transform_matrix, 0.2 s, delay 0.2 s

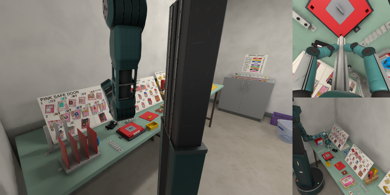R 169 -366 122, 1 1 -100, 55 84 1, 14, tips 0 -15 152, 13 7 151, -14 8 152. Base. Camera 59 439 559, -9 -93 -35, -100 9 1
matrix: -0.838 0.545 0.009 0.169 0.545 0.838 0.010 -0.366 -0.002 0.013 -1.000 0.122; gripper: 0.014; thumb: 0.000 -0.015 0.152; index: 0.013 0.007 0.151; middle: -0.014 0.008 0.152
base: 0.000 0.000 0.000

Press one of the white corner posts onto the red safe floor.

matrix: -0.838 0.546 0.007 0.168 0.546 0.838 -0.001 -0.367 -0.007 0.003 -1.000 0.117; gripper: 0.001; thumb: 0.000 -0.003 0.146; index: -0.001 0.000 0.144; middle: 0.003 -0.002 0.142
